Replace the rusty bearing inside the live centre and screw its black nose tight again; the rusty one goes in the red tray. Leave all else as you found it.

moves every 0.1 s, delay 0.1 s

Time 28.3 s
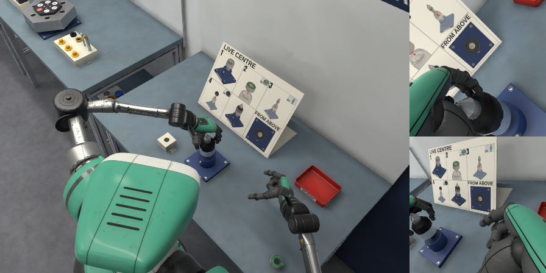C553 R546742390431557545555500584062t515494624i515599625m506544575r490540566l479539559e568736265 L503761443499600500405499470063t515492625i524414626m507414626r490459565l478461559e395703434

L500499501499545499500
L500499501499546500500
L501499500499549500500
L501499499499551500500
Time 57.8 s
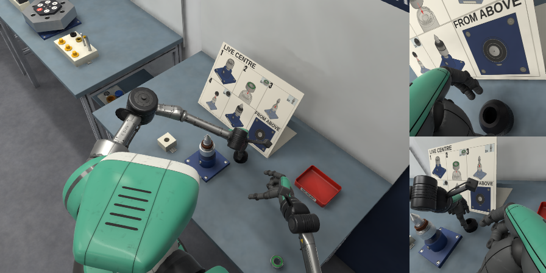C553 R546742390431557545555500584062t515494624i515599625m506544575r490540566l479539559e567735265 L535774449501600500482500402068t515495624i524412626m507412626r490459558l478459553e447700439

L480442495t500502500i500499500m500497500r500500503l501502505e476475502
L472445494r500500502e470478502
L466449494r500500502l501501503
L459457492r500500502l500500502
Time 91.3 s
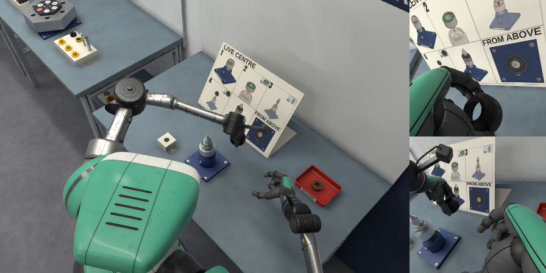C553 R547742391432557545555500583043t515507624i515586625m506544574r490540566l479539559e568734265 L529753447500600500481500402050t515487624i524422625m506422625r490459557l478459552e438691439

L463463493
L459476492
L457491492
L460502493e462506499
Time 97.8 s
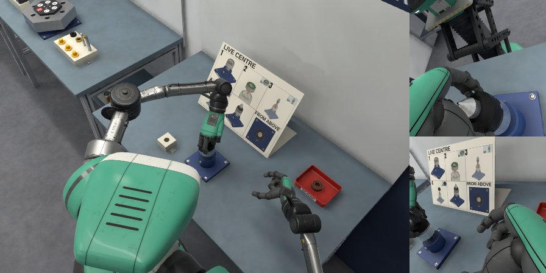C553 R547743391432557545555500583043t515507624i515586625m506544574r490540566l479539559e568734265 L503760443500600501516499599059t515490625i524416626m506416626r490458556l478458551e433702441

L499499500500440499500t500502500m500496500r500500505l500501504
L499498499499440499500i500501500m500501500r500500503l500501503
L499499499499440500500i500503500r500500502l501502503e446502492
L499499499499441499500t500499500r500500502
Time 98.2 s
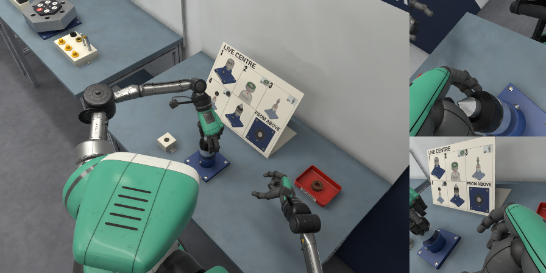C553 R547742391432557545555500583043t515507624i515586625m506544574r490540566l479539559e568734265 L503760443499600501437499578064t515493625i524413626m506414626r490459562l478461556e412703440

L499499499500445499500t500499500r500500502l501501503
L499499499500448499500r500500502
L500499499500451499500r500500502e474500490
L500500498500452499500r500500502l500499501
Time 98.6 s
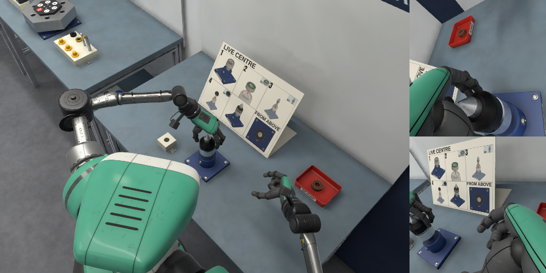C553 R547742391432557545555500583043t515507624i515586625m506544574r490540566l479539559e568734265 L503760443499600500401499515063t515492625i524414626m506414626r490459564l479462559e397704435

L500499498500453500500
L500500499500453500500r500501501
L501498500501453500500
L501499500501450500500
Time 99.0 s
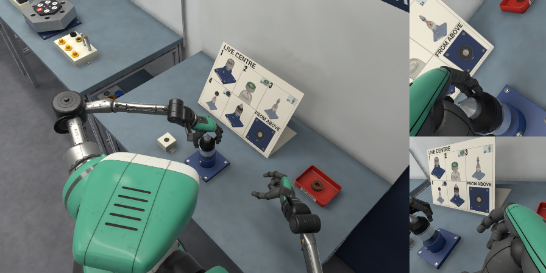C553 R547742391432557545555500583043t515507624i515586625m506544574r490540566l479539559e568734265 L503759442500600499413499451063t515492625i524415626m506414626r490460566l479461559e396703434

L501499500501445500500
L500499499501442500500
L501498499501441501500
L500499499501440501500e562484509
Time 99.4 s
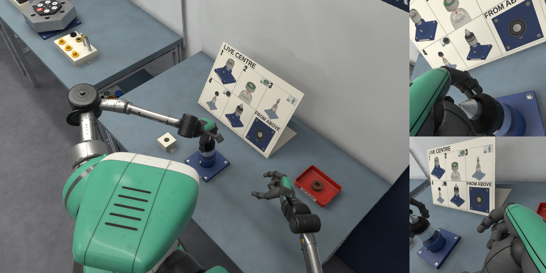C553 R547742391432557545555500583043t515507624i515586625m506544574r490540566l479539559e568734265 L503759443501600499473499404063t515492625i524415626m506414626r490460566l479461559e413700440

L500499499501440501500
L500499499501440502500e559488499
L500500498499441502500e554483494
L500498499500453501500e539479492
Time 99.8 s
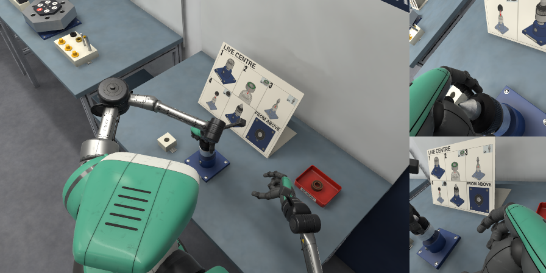C553 R547742391432557545555500583043t515507624i515586625m506544574r490540566l479539559e568734265 L503760443501600499553499415063t515492625i524415626m506414626r490460566l479461559e435694440

L499498500501475501500
hold
hold
L500500499499500501500
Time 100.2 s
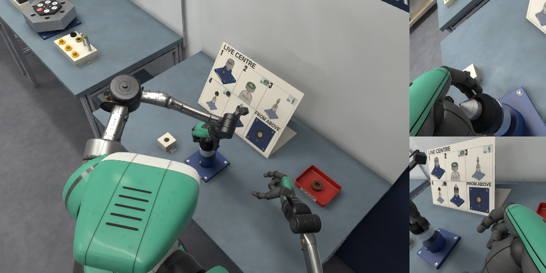C553 R547742391432557545555500583043t515507624i515586625m506544574r490540566l479539559e568734265 L503759443501600501571500429063t515492625i524415626m506414626r490460566l479461559e440691439

hold
hold
L499499500500502500500t500495500i500504500m501506500
L499499500500504500500t500489500i500510500m501511500
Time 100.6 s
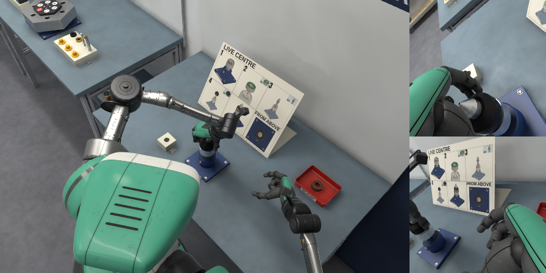C553 R547742391432557545555500583043t515507624i515586625m506544574r490540566l479539559e568734265 L503759443500600500570500429061t515491625i524415626m506415626r490460566l479461559e440691439

L499500500500505500500t500489500i500511500m500511500
L500500500500509500500t500496500i500501500m500502499
L501500500500527500500t501481497i499506499m499508497r500499498l500500498e483495501
L501500500500546500500t502465491i498514497m500515495r500500497
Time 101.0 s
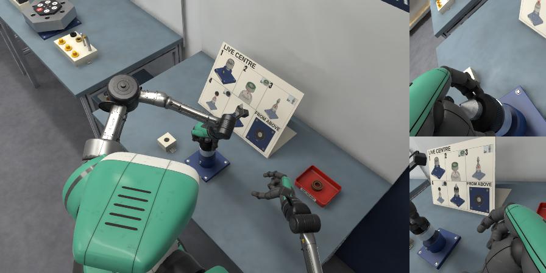C553 R547742391432557545555500583043t515507624i515586625m506544574r490540566l479539559e568734265 L503759443500600500556500417052t515487625i524420626m506420625r490460566l479461559e437690439

L500500500500557500500t503459487i498519496m500520494r500500497l501500497e454499502
L499500501500559500500r500500497
L499500501500559500500t504458486i499522496m500524493r500500497l501499498
L500500502500559500500r500500497l500500498e440517493
